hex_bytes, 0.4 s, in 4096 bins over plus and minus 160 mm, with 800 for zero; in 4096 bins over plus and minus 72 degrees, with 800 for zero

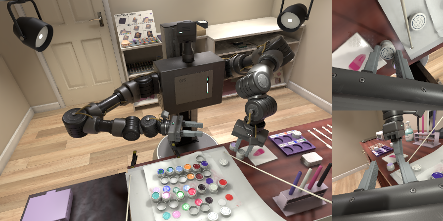R 91 526 616, 98 0 -20, -20 2 -98, 42. L 245 590 550, -14 99 6, -84 -15 52, 30. Base. Camera 623, -5 57 82, 100 8 0

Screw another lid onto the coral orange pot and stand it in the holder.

8008008008008008009F27FE8108228547F9800FDA800800800
